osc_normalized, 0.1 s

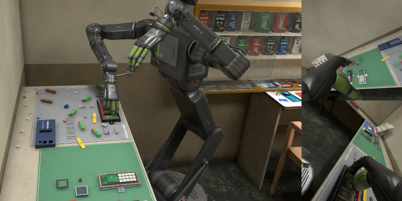R 364 -41 37, 0 0 -100, 35 94 0, 13, tips 15 32 124, 24 59 125, 7 59 125, -10 43 56, -22 42 51. L 446 311 411, 0 0 -100, -100 0 0, 96, tips 15 12 123, 21 -106 124, 4 -106 125, -13 -107 122, -28 -104 102. Base. Camera 1131 1315 840, -53 -73 -43, -83 56 7

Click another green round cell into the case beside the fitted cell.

[0.000, -0.001, -0.003, 0.000, 0.000, 0.000, 0.99, 0.000, 0.000, 0.000, 0.000, 0.000, 0.000, 0.000, 0.000, 0.000, 0.000, 0.000, 0.000, 0.000, 0.000, 0.000, -0.002, 0.000, 0.001, 0.000, 0.000, 0.000, -1.00, 0.000, 0.000, 0.000, 0.000, 0.000, 0.000, 0.000, 0.000, 0.000, 0.000, 0.000, 0.000, 0.000, 0.000, 0.000, 0.000, 0.000, 0.000]
